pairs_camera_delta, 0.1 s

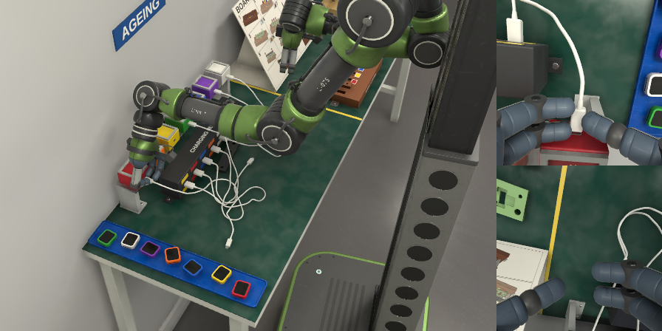R 113 -288 1850, -8 68 72, -12 71 -69, 22, tips 0 -20 130, 12 19 131, -12 19 131. L -250 41 1613, 1 70 72, -42 65 -63, 6, tips 0 11 129, 12 -12 130, -12 -13 131. Base. Camera 1292, 0 -69 -72

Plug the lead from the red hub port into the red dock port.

R: position x=-1 y=+0 z=+1 rotation rx=-0.1 ry=+0.1 rz=-0.1 grip=-1 thumb thumb_x=+0 thumb_y=+0 thumb_z=+0 index index_x=+0 index_y=+0 index_z=+0 middle middle_x=+0 middle_y=+0 middle_z=+0 | L: position x=-9 y=-5 z=+1 rotation rx=+0.0 ry=-1.3 rz=-0.6 grip=-6 thumb thumb_x=+0 thumb_y=-5 thumb_z=-3 index index_x=+0 index_y=+6 index_z=-3 middle middle_x=+0 middle_y=+6 middle_z=-3 | base forward=+0 left=+0 turn_left=+0.0
